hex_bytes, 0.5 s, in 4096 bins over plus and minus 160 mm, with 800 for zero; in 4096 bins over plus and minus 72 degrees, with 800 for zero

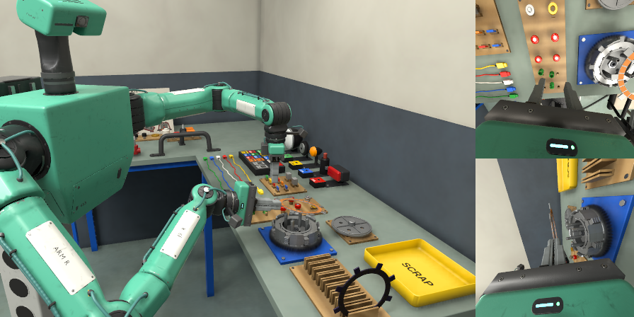R 103 442 891, 94 18 28, -15 98 -14, 1. L 118 440 1098, 0 100 0, 1 0 -100, 40. Base. Camera 585, 0 33 95, 100 0 0

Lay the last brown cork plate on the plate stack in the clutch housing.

70FA33876809810873FFF800800800800800800A36800800800
